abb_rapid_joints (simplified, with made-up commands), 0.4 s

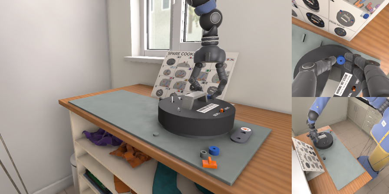R joints 122 18 -147 91 -45 27 -148, 879 -206 103, 3 -4 -100, 61 -79 5, 23, tips 0 -24 177, 15 22 178, -15 22 178. Torso joints 716. Base. Camera 362 -701 278, 43 86 -27, 89 -45 -1
MoveAbsJ [122.0,17.6,-147.0,90.5,-45.2,27.3,-148.2], v10, fine, tool0;
g_MoveTo 23.0;
Set_thumb [0.0,-23.6,176.9];
Set_index [15.2,21.7,178.1];
Set_middle [-15.2,22.0,178.3];
Set_torso [715.6];
Set_base [0.0,0.0,0.0];

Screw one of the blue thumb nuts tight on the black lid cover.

MoveAbsJ [119.8,18.8,-142.3,89.4,-52.0,25.0,-133.6], v50, fine, tool0;
g_MoveTo 11.8;
Set_thumb [0.0,-17.6,176.9];
Set_index [15.2,16.7,178.1];
Set_middle [-15.2,17.0,178.3];
Set_base [0.1,0.1,0.0];
